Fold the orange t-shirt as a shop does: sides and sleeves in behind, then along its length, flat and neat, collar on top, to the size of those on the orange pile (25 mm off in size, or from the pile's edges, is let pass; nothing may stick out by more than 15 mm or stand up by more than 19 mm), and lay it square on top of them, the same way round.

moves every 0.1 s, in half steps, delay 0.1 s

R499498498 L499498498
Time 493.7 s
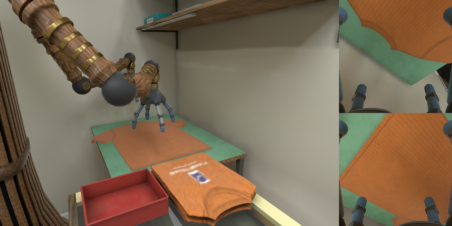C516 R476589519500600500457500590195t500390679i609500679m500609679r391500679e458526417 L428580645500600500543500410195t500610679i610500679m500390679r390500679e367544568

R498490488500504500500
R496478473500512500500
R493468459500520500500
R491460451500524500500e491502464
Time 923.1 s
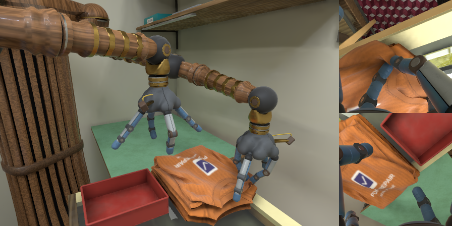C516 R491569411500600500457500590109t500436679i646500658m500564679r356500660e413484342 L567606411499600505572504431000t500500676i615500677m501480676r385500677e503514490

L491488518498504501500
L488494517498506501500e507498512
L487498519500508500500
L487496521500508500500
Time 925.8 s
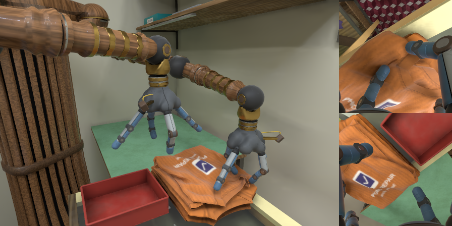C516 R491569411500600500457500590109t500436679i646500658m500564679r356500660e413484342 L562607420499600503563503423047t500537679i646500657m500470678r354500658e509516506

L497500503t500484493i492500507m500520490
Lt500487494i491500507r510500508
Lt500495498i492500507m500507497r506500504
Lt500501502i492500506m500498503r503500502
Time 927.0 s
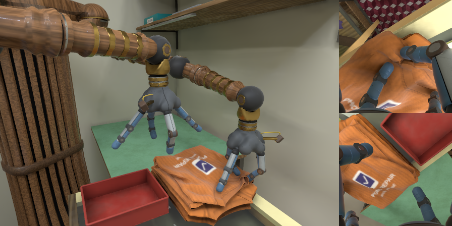C516 R491569411500600500457500590109t500436679i646500658m500564679r356500660e413484342 L562608421499600503563503423025t500525677i632500668m500481677r365500667e509517507

Li506500496r494500495
Li505500496r493500494
Li505500497
Li504500497r495500496
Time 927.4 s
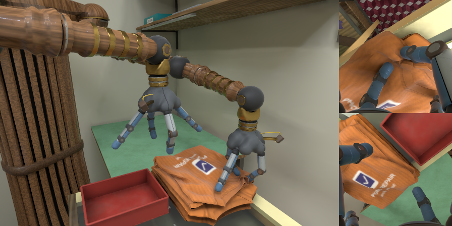C516 R491569411500600500457500590109t500436679i646500658m500564679r356500660e413484342 L562608420499600503563503423025t500525678i638500664m500481677r361500664e508517506

hold
L497500503i502500499m500497502r495500496
L497504503
L497506503i501500499
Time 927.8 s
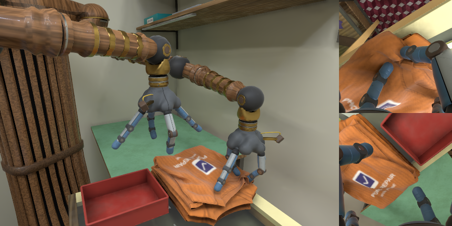C516 R491569411500600500457500590109t500436679i646500658m500564679r356500660e413484342 L562608421499600503563503423025t500525678i643500661m500480677r357500661e508517506

L497508503i501500499
Li503500497
Lt500502501
hold
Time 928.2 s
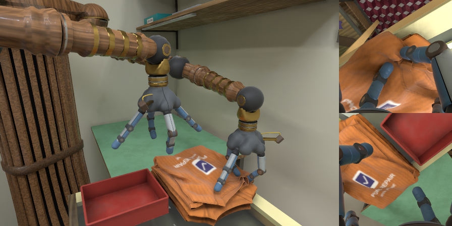C516 R490569411500600500457500590109t500436679i646500658m500564679r356500660e413484342 L562608420499600503563503423024t500524677i640500663m500481677r357500661e508517506

hold
L498504504i503500497m500496501r498500498
L498502504500502500500t500505502m500493502
L500498503500506500500t500507501i503500497m500489502r497500497
L500494503500506500500t500507501i503500497m500488502r495500496
L500490503500506500500t500506501m501488502
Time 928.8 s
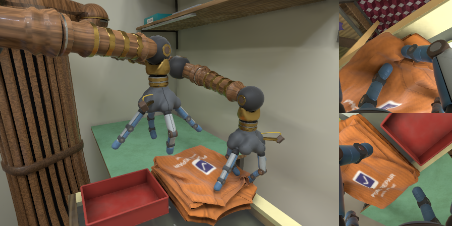C516 R491569411500600500457500590109t500436679i646500658m500564679r356500660e413484342 L562608421499600503561503421036t500530678i638500665m499474677r357500660e509517506

R497498503 L497488503500506500500m501490502r497500497
L497488503t500501500i506500495m501492502
L498490501500502500500i506500495
L498494501500502500500t500499500
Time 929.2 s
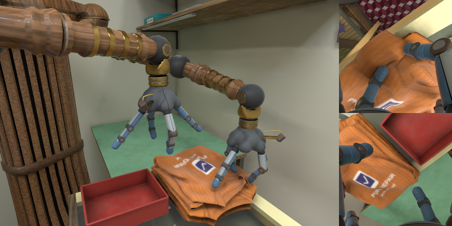C516 R490569411500600500457500590109t500436679i646500658m500564679r356500660e413484342 L563606421499600503558503419048t500533679i639500664m500465679r354500657e509516507

Li505500496m500502500
Li505500496m500503499
Li505500496m500503499
Li504500496
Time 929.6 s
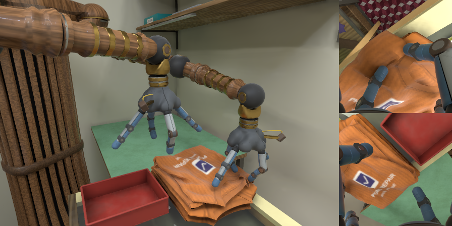C516 R491569411500600500457500590109t500436679i646500658m500564679r356500660e413484342 L563606421499600503558503419046t500532679i643500660m500466679r354500657e509516507

hold
Li503500497
L498502501500502500500i505500496
L496508498500504500500e496482480
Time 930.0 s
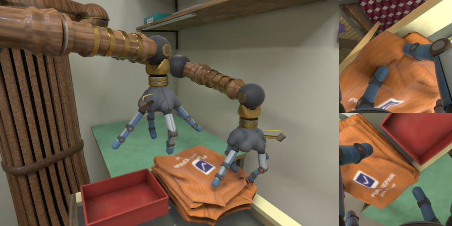C516 R490569411500600500457500590109t500436679i646500658m500564679r356500660e413484342 L563606421499600503558504418046t500532679i644500660m500467679r354500657e509516506

L494510499500504500500i503500497e504452473
L501504504e504450473
L502500506m499501501e499474483
Le495496488
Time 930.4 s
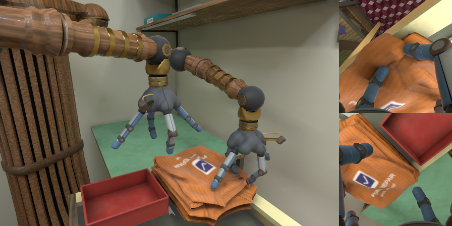C516 R490569411500600500457500590109t500436679i646500658m500564679r356500660e413484342 L562608421499600504556504417045t500532679i646500657m500467678r354500657e510506504

hold
hold
hold
hold
hold
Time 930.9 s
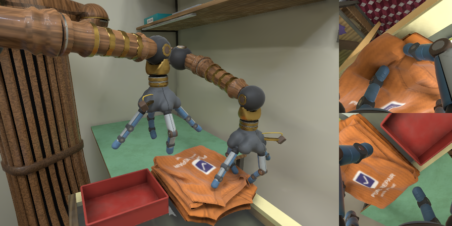C516 R490569411500600500457500590109t500436679i646500658m500564679r356500660e413484342 L563607421499600504556504417045t500532679i646500657m499468679r354500657e510506504

hold
L498502501t500496500m501505500
L500502500499500498500t500495500m501506500
Lt500495500
Lt500495500m501506500
Lt500495500m501506500
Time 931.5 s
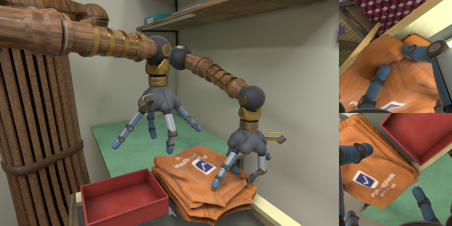C516 R490569411500600500457500590109t500436679i646500658m500564679r356500660e413484342 L563607421499600503556503417034t500526679i646500657m499472680r354500657e510506504

Lt500494500m501503500
Lt500494500m500501499
Lt500494500
Lt500494499
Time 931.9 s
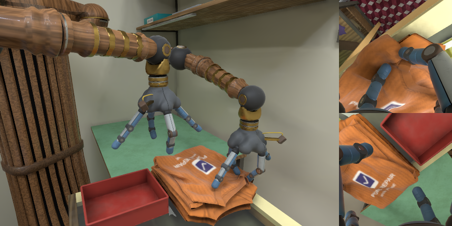C516 R490569411500600500457500590109t500436679i646500658m500564679r356500660e413484342 L563607420499600503556503417027t500520680i646500657m500474679r354500657e510506504

Lt500493499
Lt500494499
Lt500494500
Lt500494500
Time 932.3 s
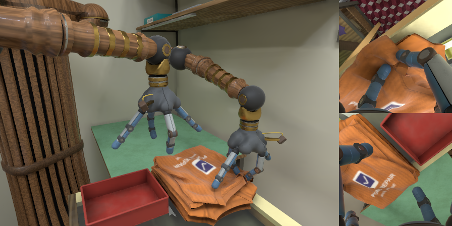C516 R490569411500600500457500590109t500436679i646500658m500564679r356500660e413484342 L563607420499600503556503417020t500513679i646500657m500473679r354500657e510506504

Lt500494500
Lt500494499
Lt500493500
Lt500494501
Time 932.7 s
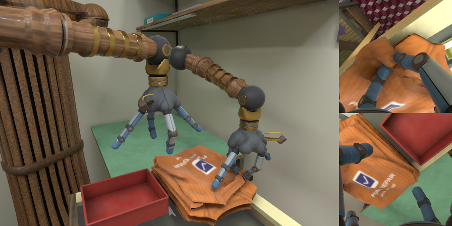C516 R490569411500600500457500590109t500436679i646500658m500564679r356500660e413484342 L563607420499600503556503417013t500506680i646500657m500473679r354500657e510506504

Lt500493496i497500503m500510496r502500502
Lt500489491i493500506m500520491r507500506
Lt500486488i493500506m500525487r507500506
Lt500488491i492500506r508500506
